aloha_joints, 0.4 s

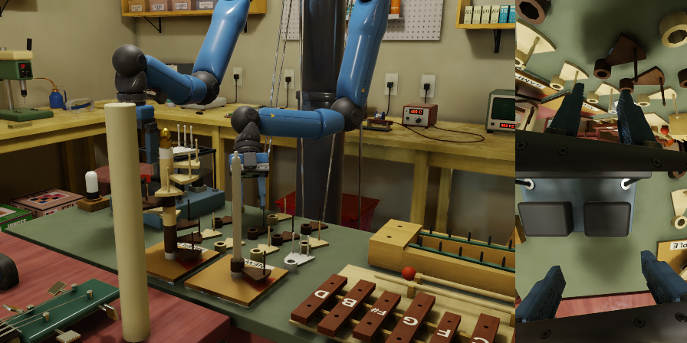R joints -3 32 81 0 -113 3, 610 -188 185, 0 0 -100, 0 100 0, 94. L joints -34 5 93 -34 -85 69, 510 77 77, 48 35 -81, -59 81 0, 42. Torso joints 743. Camera 1472 629 461, -84 -47 -26, -49 87 0
[-0.590, 0.089, 1.621, -0.593, -1.481, 1.199, 0.45, -0.053, 0.558, 1.412, 0.000, -1.969, 0.052, 1.00, 0.743]

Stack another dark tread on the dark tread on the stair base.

[-0.567, 0.099, 1.555, -0.591, -1.421, 1.210, 0.45, -0.053, 0.558, 1.411, 0.000, -1.969, 0.053, 1.00, 0.743]
